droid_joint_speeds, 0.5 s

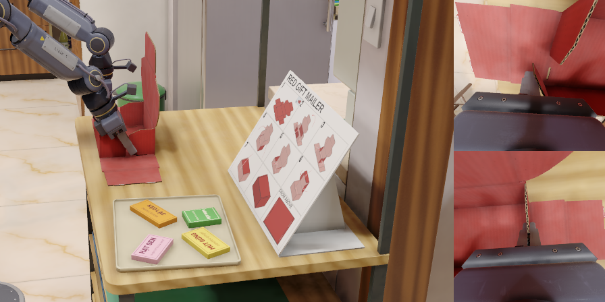R joints -34 37 -22 104 -37 22 45, 554 -102 23, 49 1 -87, 2 -100 0, 3. L joints -20 36 -12 91 -14 58 19, 500 148 24, -1 -1 -100, 3 -100 1, 0. Torso joints 385. Base. Camera 357 -1928 816, 22 89 -40, 97 -23 3

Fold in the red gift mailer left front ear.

[0.00, 0.00, 0.00, 0.00, 0.00, 0.00, 0.00, 1.00, -0.21, 0.20, 0.05, -0.19, 0.04, 0.07, 0.24, 1.00, 0.000, 0.000, 0.000, 0.000]
